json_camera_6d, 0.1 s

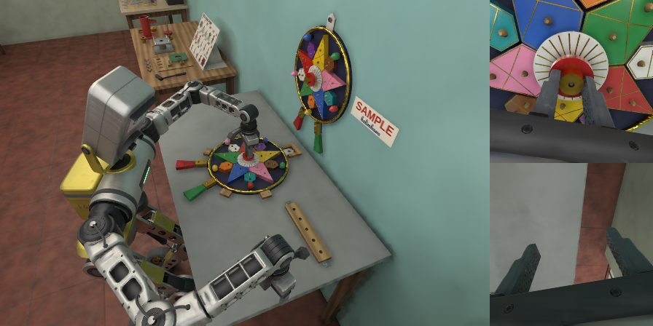R 75 352 785, 0 71 70, 62 55 -56, 80. L 16 -45 1236, 0 71 70, -35 -66 67, 27. Base. Camera 900, 0 -71 -70
{"right": {"position": [0.075, 0.352, 0.785], "rotation": [0.782, -0.438, 0.443, 0.623, 0.547, -0.560], "gripper": 0.080}, "left": {"position": [0.016, -0.045, 1.236], "rotation": [-0.937, 0.244, -0.249, -0.349, -0.657, 0.669], "gripper": 0.027}, "base": [0.000, 0.000, 0.000]}

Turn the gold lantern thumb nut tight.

{"right": {"position": [0.075, 0.352, 0.785], "rotation": [0.782, -0.438, 0.443, 0.623, 0.546, -0.560], "gripper": 0.080}, "left": {"position": [0.015, -0.045, 1.236], "rotation": [-0.941, 0.238, -0.242, -0.340, -0.659, 0.671], "gripper": 0.067}, "base": [0.000, 0.000, 0.000]}
